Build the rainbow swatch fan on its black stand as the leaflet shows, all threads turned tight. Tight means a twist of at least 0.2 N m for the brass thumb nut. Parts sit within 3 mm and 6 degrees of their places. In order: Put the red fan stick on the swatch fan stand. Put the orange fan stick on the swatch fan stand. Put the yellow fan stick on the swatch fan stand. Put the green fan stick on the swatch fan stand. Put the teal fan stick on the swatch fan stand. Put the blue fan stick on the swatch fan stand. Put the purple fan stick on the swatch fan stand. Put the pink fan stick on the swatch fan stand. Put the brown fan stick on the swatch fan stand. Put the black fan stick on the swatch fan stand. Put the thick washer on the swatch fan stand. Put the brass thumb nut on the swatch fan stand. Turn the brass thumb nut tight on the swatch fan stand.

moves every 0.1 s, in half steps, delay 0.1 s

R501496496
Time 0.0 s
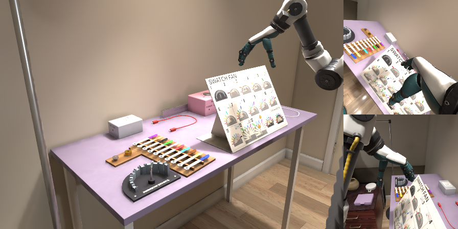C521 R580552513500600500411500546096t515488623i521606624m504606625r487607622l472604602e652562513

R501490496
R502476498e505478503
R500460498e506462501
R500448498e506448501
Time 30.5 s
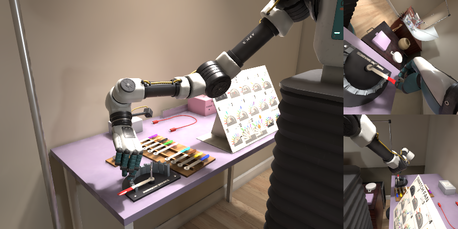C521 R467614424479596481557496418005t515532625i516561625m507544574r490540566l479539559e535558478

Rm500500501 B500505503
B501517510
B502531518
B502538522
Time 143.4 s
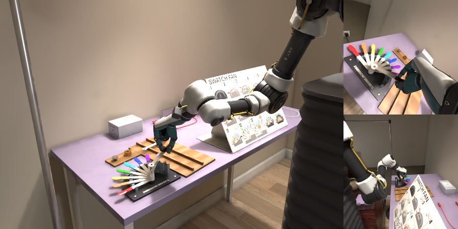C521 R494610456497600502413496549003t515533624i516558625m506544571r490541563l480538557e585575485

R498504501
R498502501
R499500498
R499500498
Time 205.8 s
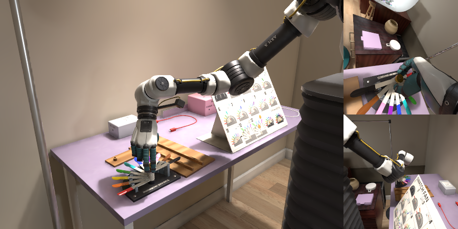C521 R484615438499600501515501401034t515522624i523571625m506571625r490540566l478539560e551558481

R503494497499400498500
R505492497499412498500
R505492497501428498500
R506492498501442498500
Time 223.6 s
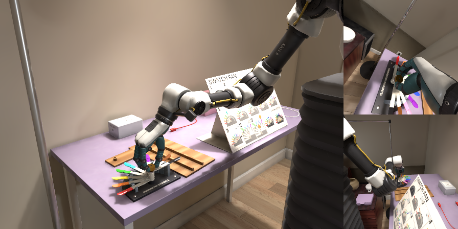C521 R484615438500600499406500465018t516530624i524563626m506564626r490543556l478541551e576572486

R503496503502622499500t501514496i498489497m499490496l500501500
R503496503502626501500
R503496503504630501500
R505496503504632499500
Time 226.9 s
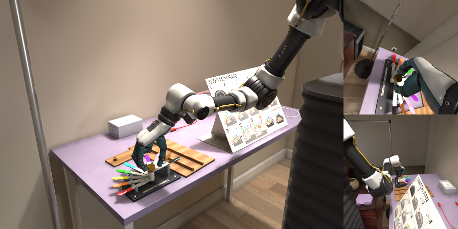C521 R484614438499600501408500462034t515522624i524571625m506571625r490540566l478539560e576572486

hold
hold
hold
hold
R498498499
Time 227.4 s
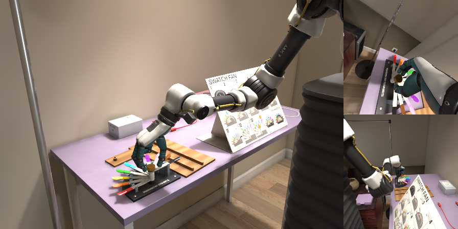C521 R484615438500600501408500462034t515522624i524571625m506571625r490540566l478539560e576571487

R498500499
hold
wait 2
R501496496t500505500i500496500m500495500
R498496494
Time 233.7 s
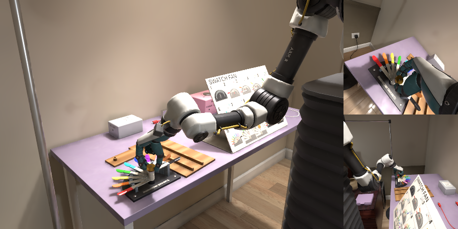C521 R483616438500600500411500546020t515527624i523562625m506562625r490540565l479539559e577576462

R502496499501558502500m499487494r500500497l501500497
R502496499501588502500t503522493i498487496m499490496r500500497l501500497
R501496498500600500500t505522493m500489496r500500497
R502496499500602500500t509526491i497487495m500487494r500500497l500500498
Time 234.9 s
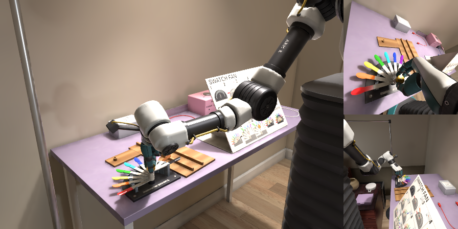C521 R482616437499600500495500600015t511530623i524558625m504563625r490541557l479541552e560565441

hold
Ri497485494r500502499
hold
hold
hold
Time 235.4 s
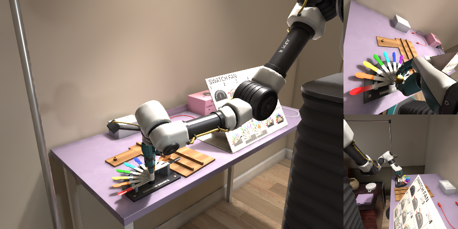C521 R483616438500600500495500600017t513530623i525560625m506563625r490543556l478541551e560565441

Rt508523492i496488495m498486494
Rt503508498i499496499m499495498
Rt500499500i500501500m500501500
Rt500497500i500503500m501503500
Rt501495500i500505500m501505500
Rt502492500i500510500m500508500r500498504l500500503
Rt502494501i499510500r500499503l500499503
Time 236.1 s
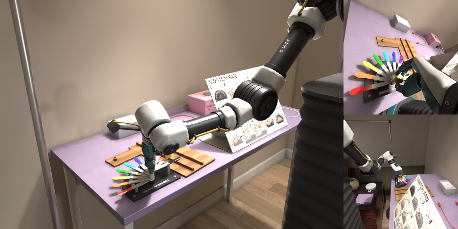C521 R483616437500600500495500600028t513525624i526566625m507569625r490543556l478541551e560565441

Rt501497501i498507500m499503500r500498507l501498506
Rt501500501i498502501r500499504l500499503
R502496499500498500500i499499500r500500504l500500503
R502496499500494500500m500499500r500500502l500500502
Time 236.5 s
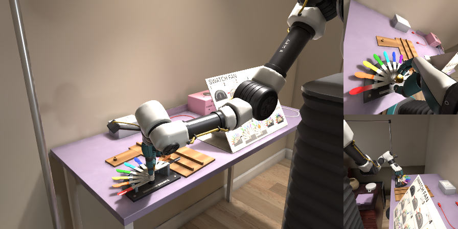C521 R483616437500600500495500600036t515522625i524572626m506572625r490541563l478540556e560565441

R502496499500488500500r500500502
R504496501500476500500r500500502
R505496503501456502500r500500502l500500501
R505496503501434502500r500499501
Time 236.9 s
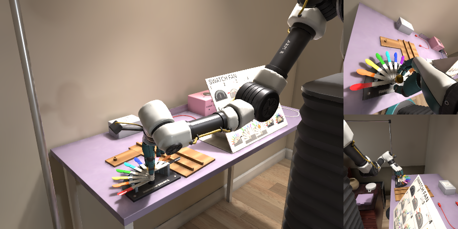C521 R483616438500600500479500598035t515522625i524571625m506571625r490541565l478540558e564568444

R503496503500408500500r500499501
R502494501500392500500
R502494501501398502500l501499501
R502492499501416502500
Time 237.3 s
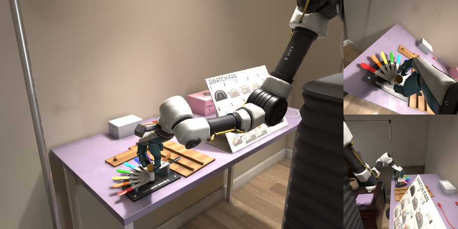C521 R483615438500600500423500564035t515522625i524571625m506571625r490540566l478540559e575575457

R501494498499450502500
R501496498
hold
R502496499500500500500
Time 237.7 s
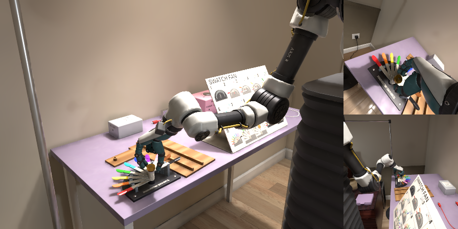C521 R483615438499600500411500546035t515522625i524571625m506571625r490540566l479539560e578576463

hold
hold
R499500498t500506500i500496501m500495500
R499504496
Rt500506500i500495500m500495500
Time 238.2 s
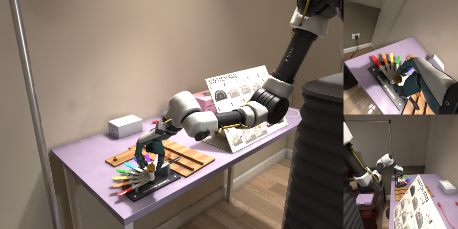C521 R483615438500600500411500546030t515524625i524570626m506569625r490540566l479539560e578576463

Rt500506500i500493500m500495500
Rt500501500i500493500m500495500
Ri500494500m500495500
Rt500504499i500498499m500499499
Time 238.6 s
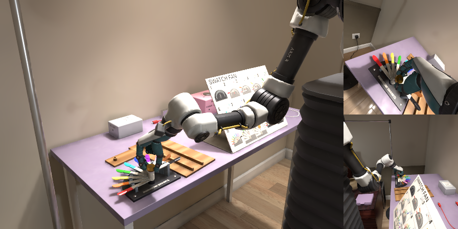C521 R483616438500600500411500546021t515527625i524563626m506564626r490540566l479539560e578576462

Rt502518495i499493497m500494497r500500499l500500499
Rt503530489i498488495m499489494r500500497l500500497
R502496499500508500500t505537484i497484494m499485493l501500497
R500496500500540500500t504535485m499485493r500500497
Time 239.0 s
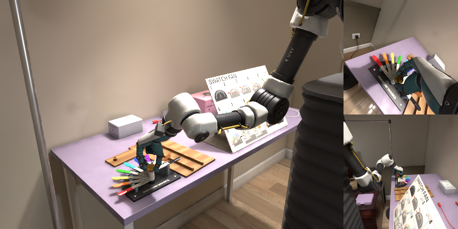C521 R483616438500600500411500546017t515530624i524562625m506563625r490540564l479539558e578576462

R500496500502574499500i497484494r500500497l501501497
R500496500502596499500
R502496501502604499500t509534485r500500497
R502496501500604500500t513533486m499484493r500500497l500500498
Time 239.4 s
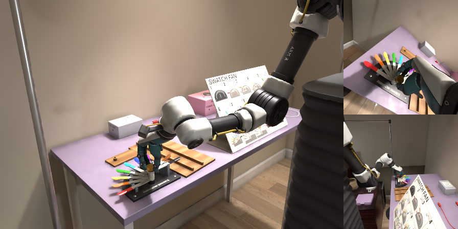C521 R483616437500600500444500583015t507531623i525560625m506563625r490540561l479540555e569572449

R502494501500598500500t516533486l500500498
R504494499500564500500t519532487r500501497l500500498
R502492499500530500500t521531487i495485494l500501498
hold
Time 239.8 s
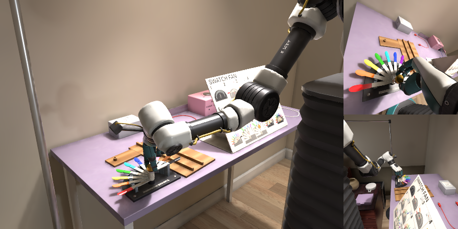C521 R483616438500600500494500600010t503535622i526560625m505560624r491540558l479540552e560565441

Rt524530487i495483493r499501499
hold
R497492497500500500500t512516496i498490497m501495498r500501500
Rt496500500i501499500m500504502r501499500
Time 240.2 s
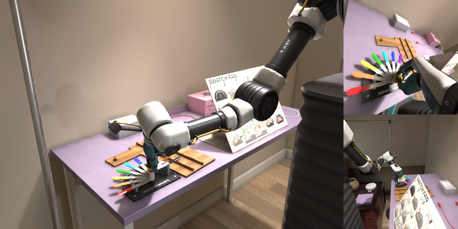C521 R485616438500600500496500600009t508534623i524562625m505554622r490541557l479541551e561565441

Rt494498499i500500499m500509503
Rt496496499i500502499m499510502
Rt502488500i500509499m500513501r500499502l500499502
Rt509488501i500510500m501512500r499500504l500499505
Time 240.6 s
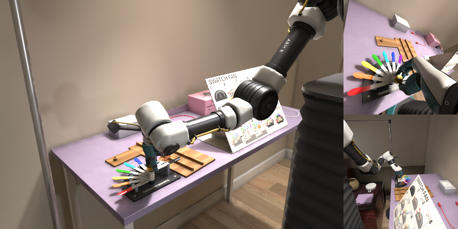C521 R483616438500600501496499600018t501531622i525564625m504563624r491540557l479541551e560564441

Rt513490501i499506500m502506500r499499504
Rt509497501m501501500r499501505
Rt505501501m501499501r500500504l500500502
R502498499500496500500l500500502
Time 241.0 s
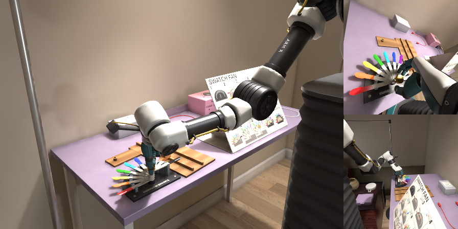C521 R483616438500600500496500600037t514520624i524572625m506572625r490540562l478540556e560564441

R502498499500490500500r500500502
R502496501500484500500r500500502l500500502
R504496501500468500500
R504494501498446501500
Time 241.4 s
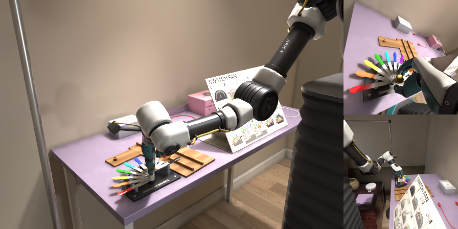C521 R483616438501600500487500599035t515522624i524572625m506572626r490540565l478540558e562567443

R504496501498422501500
R503494503501398502500l501499501
R502494501501392502500
R502494501501404502500
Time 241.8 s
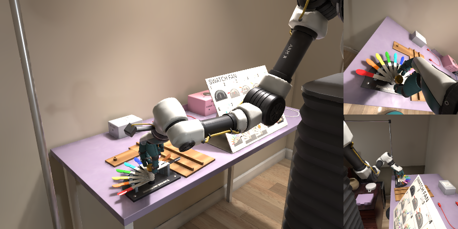C521 R483615438501600500436500577035t515522624i524572625m506572626r490540566l479539560e574575455

R502494499500432500500
R501496498498466501500
hold
hold
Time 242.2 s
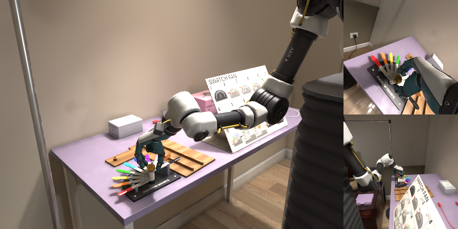C521 R483615438500600500411500546035t515522624i524572625m506572626r490540566l479539560e577576463

hold
R501500498t500505500i500496500m500494500
R499502496
hold
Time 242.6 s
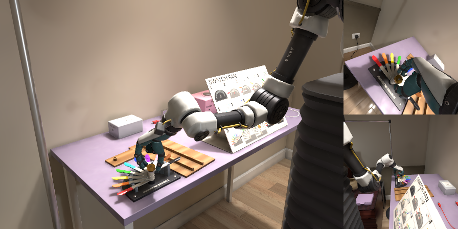C521 R483615438500600500411500546030t515524624i524570625m506569626r490540566l479539560e577576462

Rt500504500i500496500m500494499
Rt500499500m500494500
Ri500496500
Ri500496500m500501500
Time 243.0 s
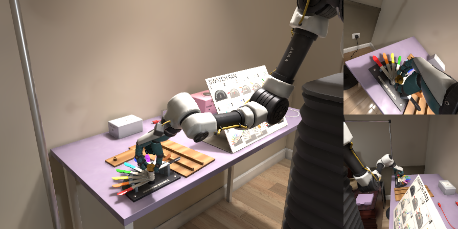C521 R483616438500600500411500546023t514526624i524565625m506563626r490540566l479539560e577576462

Ri500496500m500501499
Ri500496500
R504496499502506499500i500496500
R504498499502540499500t501501500i500500501
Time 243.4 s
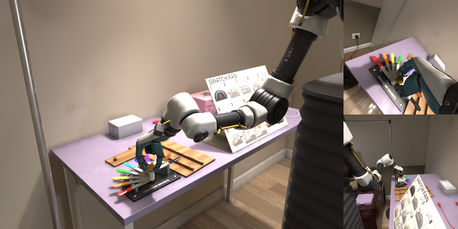C521 R483616438500600500411500546023t515525624i524561625m506564625r490540566l479539560e577576462

R504498499500576500500t501513497i499495498m500494498r500500499l500501499
R503498497500598500500t503525492i498489495m499488495r500500497l500500497
R502496499500602500500t503526492i497487495m499487495l501500497
R502496499502602499500t505526491i497486495m499487495r500500497l501500497
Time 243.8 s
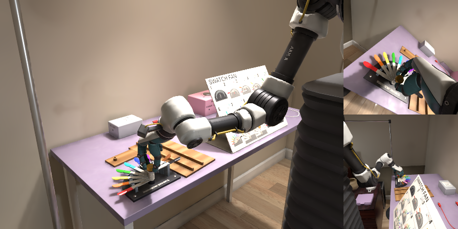C521 R483616437500600499445501583018t512529623i524561625m506563625r490540564l479539558e569572448

R504494501502596499500t507529489i497486495m499485493r500500497l501501497
R508494500502564499500t507529488m499482492
Rm499481490r500500497l500500498
Rt511528488m499480490r500500497l500500498
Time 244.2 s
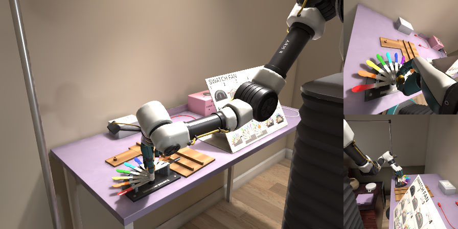C521 R482616437499600500494500600015t509531623i523557624m507566626r490540561l479540555e560564441

hold
Rt512528488r500501498l500501498
R511496501499502498500t506515496i499495498m498489496l500500499
Rt499500500i499500500m499500500r500500501l500500501
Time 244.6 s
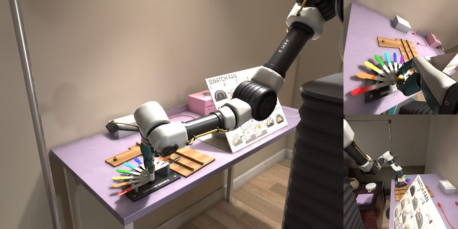C521 R482616437499600500495500600016t510531623i524557624m508566626r491540558l479540552e560564441

Rt499498500i500502500m500502500
Rt500496500i500504500m500504500
Rt501493500i500510500m500507499r500500502l500500502
Rt504492501i500511500m499505500r500500503l500499504
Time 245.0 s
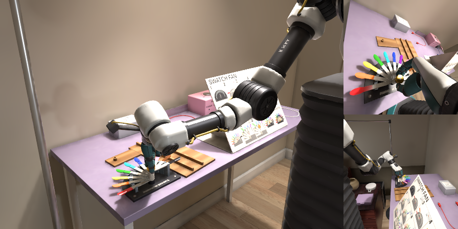C521 R483616438500600500496500600026t510527623i525564625m508570626r491540560l479540554e560564441

Rt504495501i499510500m499502500r500500504
Ri499504500m499499500l500499504
Rt502501500i499500500r499501503l500500502
Ri500498500r500500502
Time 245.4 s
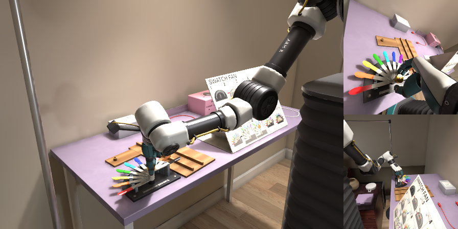C521 R483616437500600500496500600036t514522624i524573625m507572626r490540564l478539559e560564441

Rr500500502l501500501
hold
R502496499
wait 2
R502496499500496500500
R502496499500490500500
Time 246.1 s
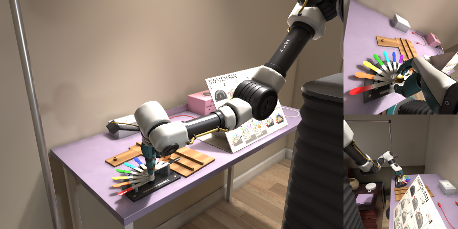C521 R483616437500600500496500600034t514522624i524571625m507572625r490540566l479539560e560564441

R504496501501482502500
R504494501501470502500
R502494499500442500500
R501496498500418500500
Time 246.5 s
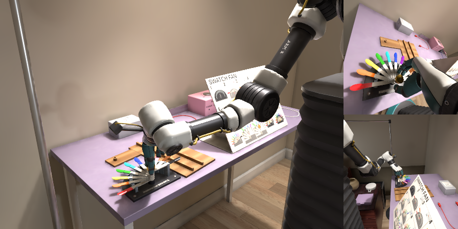C521 R483615437500600500480500598034t514522624i524571625m507572625r490540566l479539560e564568444

R503498497500398500500
R503496497500392500500
R503498497500390500500
R503498497499402502500
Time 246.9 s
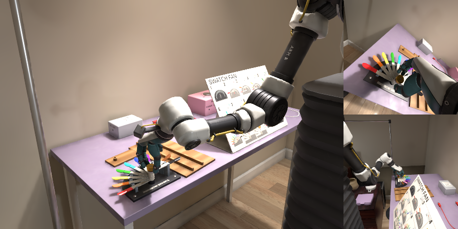C521 R483615437501600501422500563034t514522624i524571625m507572625r490540566l479539560e576576458

R505498497499436502500
hold
hold
R499498498500500500500
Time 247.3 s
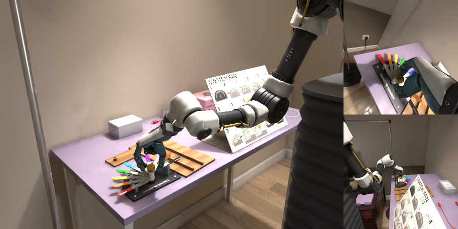C521 R484616437500600500405500530034t515522624i524571625m507572625r490540566l479539560e579577465

R499498498
hold
Rt500504500i500496500m500495500
hold
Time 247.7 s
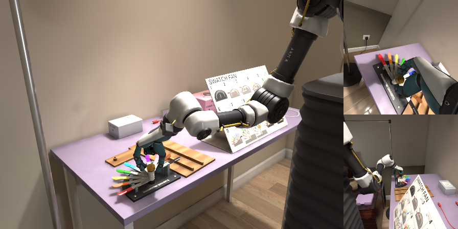C521 R483616437500600500405500530034t515522624i524571625m507572625r490540566l479539560e579577465

Ri500496500m500495500
Rt500503500i500496500m500495500
Rt500503500i500496500m500495500
Rt500503500i500496500m500499499
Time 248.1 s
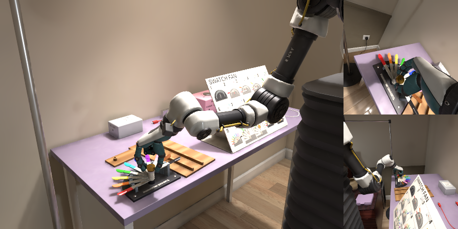C521 R483616437500600500405500530024t515527624i524566625m507566626r490540566l479539560e579577465

Rt500504500i500496500m500500499
Rt500504500i500496500
Rt500499500i500496500
Rt501500500i500499500
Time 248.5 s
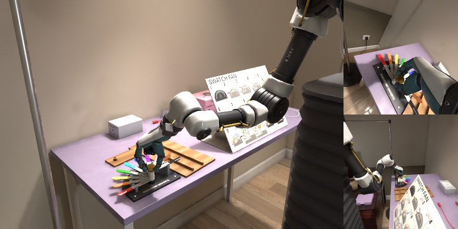C521 R483616437500600500405500530020t515529624i524562626m507566625r490540566l479539560e579577465

Rt501512497i499495498m499494498r500500499l500500499
Rt503525491i498489495m499488495r500500497l500500498
Rt504533486i497484494m499484493l501500497
Rr500500497
Rt503530487r500500497l501500497
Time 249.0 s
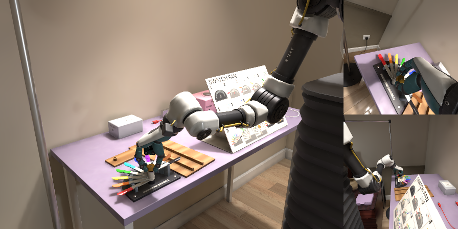C521 R483616436500600500405500530015t516532624i524560625m506565625r491540563l479539557e579577465

Rm500484493
Rr500500497l500500498
Rr499500497l500500498
R502496501500520500500
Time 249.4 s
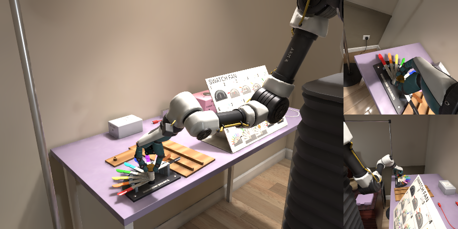C521 R483616436500600500405500530015t516532624i524559625m507565625r491540560l479539555e579577465

R503496503500558500500r500501498l500501498
R504496507500588500500
R508496508500602500500
R511498511501604498500t508530487i497488495r499501499l500501499
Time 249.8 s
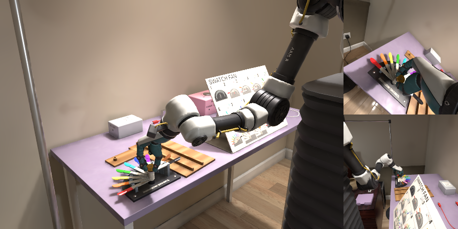C521 R483616436499600499430500571015t509533623i524557624m509567625r491541558l479540552e574575454

R513498511501606498500t511530487m497480491r499501499
R515496510503606497500t515530487i497491496
R516496506503608497500
R519496507503586495500t511531487i496489495m497479492r500502499l500501499
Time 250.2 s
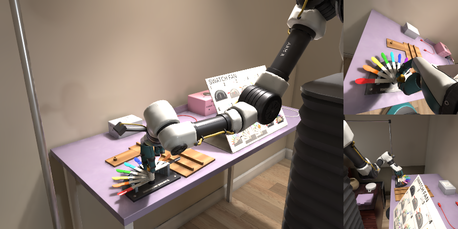C521 R482616436498600499491501600011t512535623i524553623m509569626r490541557l478541552e561566441

R523496508501550496500
Rt501525488
R530496504
hold
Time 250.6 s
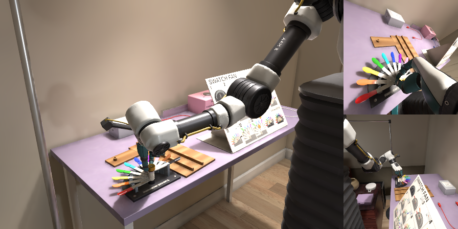C521 R481616437498600499512501599005t518538622i522549622m508567626r490543556l478542551e557562439

hold
hold
R517498502t500522491i499495498m498483494
R509498504t500509497i500498499m499493498
R507498504t500499500i500501500m500501500
